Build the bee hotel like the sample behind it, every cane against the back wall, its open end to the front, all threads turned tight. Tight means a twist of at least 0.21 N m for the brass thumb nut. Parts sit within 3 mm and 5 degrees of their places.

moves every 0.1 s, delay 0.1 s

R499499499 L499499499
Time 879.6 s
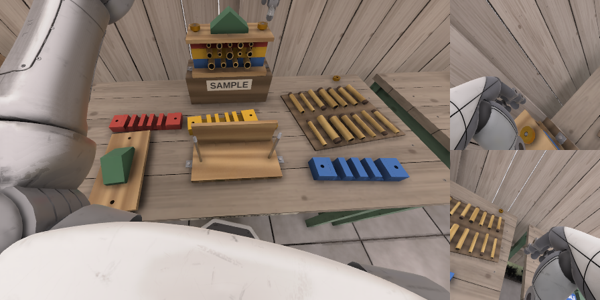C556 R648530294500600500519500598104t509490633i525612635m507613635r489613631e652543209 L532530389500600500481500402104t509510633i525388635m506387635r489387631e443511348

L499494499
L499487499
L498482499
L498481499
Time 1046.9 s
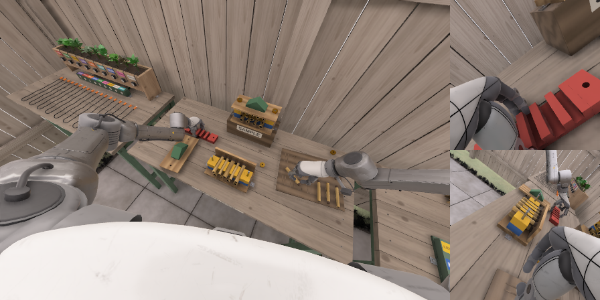C556 R584662319499600499410500543007t517534622i518568624m507547580r489544571e650553264 L457688416502600503454504411052t513484634i526416635m507415635r489456567e401590331

R551514480500498499500 Lt502473495r500499497
R549515481501497499500 Lt502473495r500499497
R543522483501497500500 Lt502473495r500499497
R536530485501498500500 Lt502473495
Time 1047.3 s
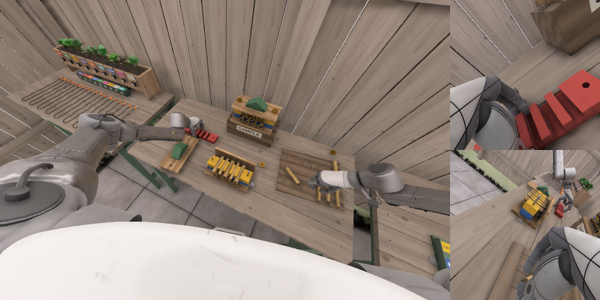C556 R606668311499600500408500539007t517534622i518568624m507547580r489544571e653556249 L456688416502600503454504411052t513484634i526416635m507416635r489456563e401590332

R521532491500499499500 Lt502473495r500499498
R508527496 Lt502473495
R500516499 Lt502473495r500498499
Lt502473495
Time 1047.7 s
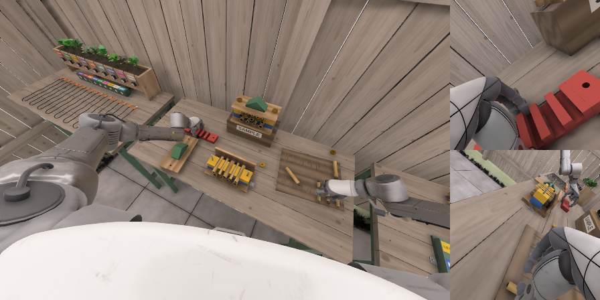C556 R616680307499600500407499538007t517534622i518568624m507547580r489544571e652565246 L456688416502600503454504411052t513484634i526416635m507416635r489455561e400590332

Lt502473495
Lt502473495
Lt502473495
Lt502473495
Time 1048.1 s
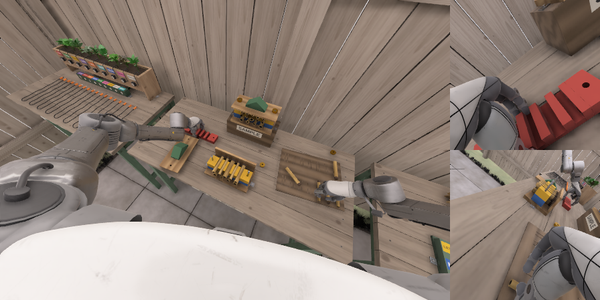C556 R616682307500600500407500538007t517534622i518568624m507547580r489544571e652566246 L456688416502600503454504411052t513484634i526416635m507416635r489453560e401590332

Lt502473495
Lt501473495
R498499500 Lt501473495
Lt501473495
Lt501473495m500513497
Lt501473495
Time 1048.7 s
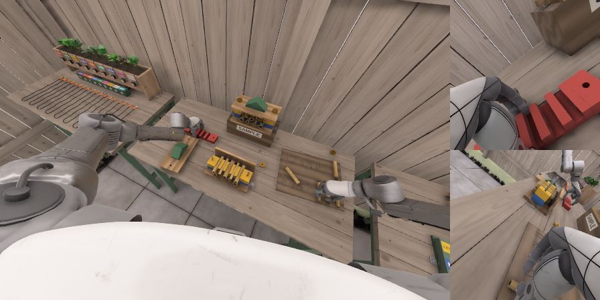C556 R616682308500600500407500538007t517534622i518568624m507547580r489544571e652566246 L456688416502600503454504411052t513484634i526416635m507416635r489453560e401590332

Lt501473495
Lt501473495
L499492498t501473495
L499481498t501473495
L501467497t501473495
L503455493t501473495
